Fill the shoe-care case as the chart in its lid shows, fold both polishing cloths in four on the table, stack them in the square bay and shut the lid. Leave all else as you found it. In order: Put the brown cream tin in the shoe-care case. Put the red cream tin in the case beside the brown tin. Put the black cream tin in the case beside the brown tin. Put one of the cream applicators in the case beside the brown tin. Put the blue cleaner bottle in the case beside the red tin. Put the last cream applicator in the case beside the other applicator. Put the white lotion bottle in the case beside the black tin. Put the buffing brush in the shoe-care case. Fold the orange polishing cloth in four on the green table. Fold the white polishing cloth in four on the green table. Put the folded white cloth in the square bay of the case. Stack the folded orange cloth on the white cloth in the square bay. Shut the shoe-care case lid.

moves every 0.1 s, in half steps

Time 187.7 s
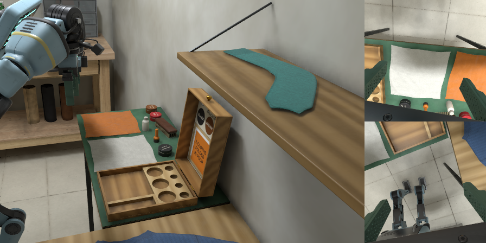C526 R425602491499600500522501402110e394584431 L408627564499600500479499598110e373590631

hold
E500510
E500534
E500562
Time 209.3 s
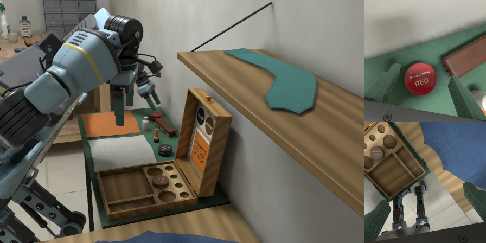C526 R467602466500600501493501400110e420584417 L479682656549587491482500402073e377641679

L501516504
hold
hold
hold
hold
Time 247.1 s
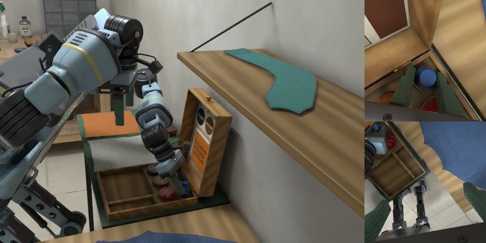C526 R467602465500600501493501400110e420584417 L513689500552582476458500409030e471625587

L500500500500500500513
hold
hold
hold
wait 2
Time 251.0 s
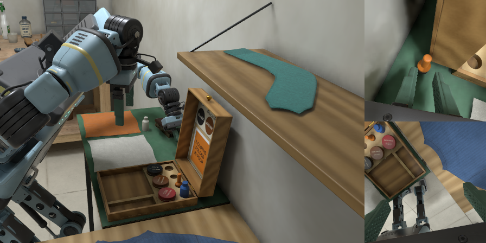C526 R467602466500600501493501400110e420584416 L511684566533576444414500449024e447627655

L511514482
L511516482
L509516484
L508512488
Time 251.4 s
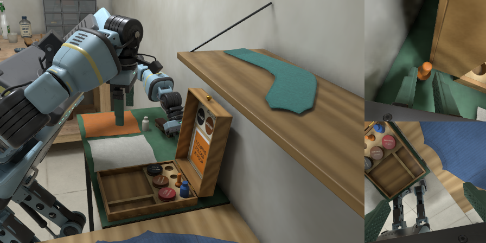C526 R467602465500600501493501400110e420584416 L514688562532577445413500450024e450628652

L505508491e509498490
L504502495e503496497
Le500498500
hold
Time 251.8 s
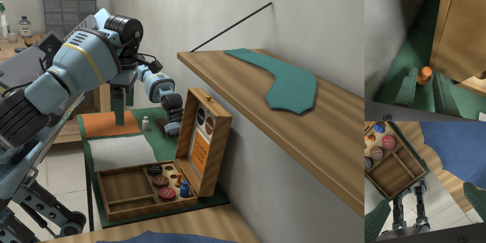C526 R467602465500600501493501400110e420584417 L515689560532577445413500450024e451628651

hold
L500500500501500498496
hold
hold
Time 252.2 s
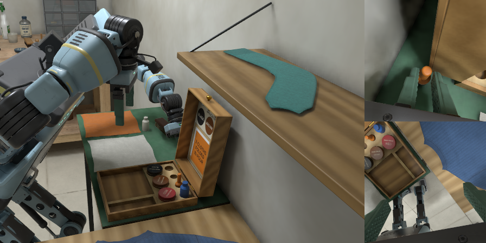C526 R467602465500600501493501400110e420584417 L515689560533577445413501450020e451627651

L500500500499500502496
hold
L500500500500500500496
hold
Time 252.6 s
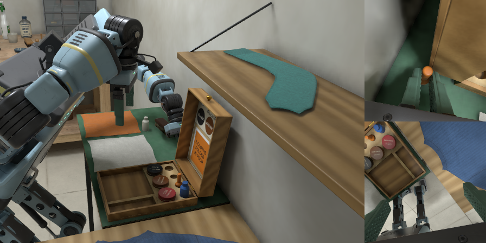C526 R467602465500600501493501400110e420584417 L515689560532577445413500450013e451628651

L500500500500500500497
hold
L500500500500500500497
L500500500500500500497
L500500500500500500497
L500500500500500500497
hold
L500500500500500500497
L499500502
L495498509
L489492516
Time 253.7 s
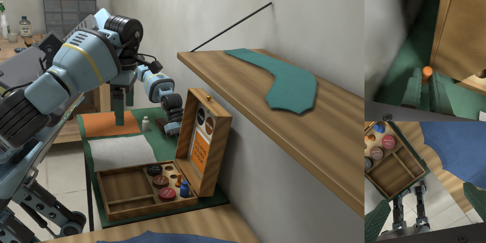C526 R467602465500600501493501400110e420584417 L514689561532577445413500450013e451628651

L483482524
L478476527
L470468525500498500500
L460464518500496500500
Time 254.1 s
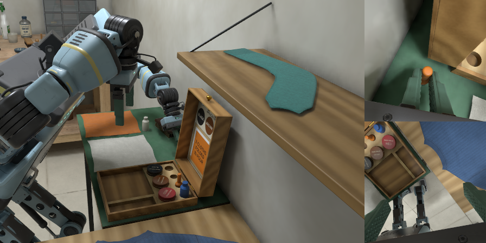C526 R467602466500600501493501400110e420584417 L509684567533577445414500450013e445626657

L448466500500492500500e474478520
L443472482500488500500
L439474472500486500500
L442476471499486502500
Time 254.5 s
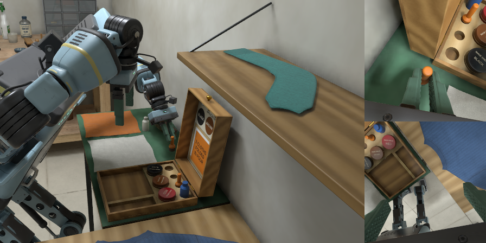C526 R467602465500600501493501400110e420584417 L497677564537577448418501443013e441622660

L460480459499482502500
L480488446500480500500
L495496436498478499500e554484442
L505500431498476499500
